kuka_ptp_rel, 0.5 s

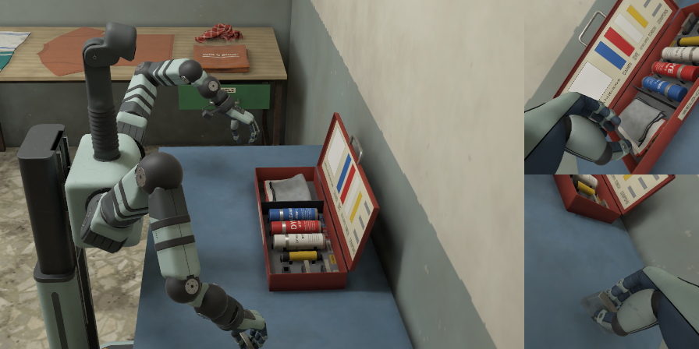R joints 151 22 -55 115 -52 -17 -61, 391 -421 96, -1 1 -100, 89 45 -1, 7, tips 13 27 104, 17 47 105, 3 47 105, -11 47 101. L joints 161 74 55 129 74 -6 -44, 426 298 225, 9 -2 -100, -98 17 -9, 23, tips 13 -21 104, 18 -57 105, 3 -57 105, -11 -57 103. Torso joints 660. Base. Camera 316 -1406 1132, 8 85 -52, 100 -8 3

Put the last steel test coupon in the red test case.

R: PTP_REL {A1 0.26, A2 -10.45, A3 9.00, A4 7.65, A5 4.80, A6 10.05, A7 11.06}
R: GRIP(0.0)
R: SET_thumb({thumb_x -1.1, thumb_y -0.2, thumb_z 0.2})
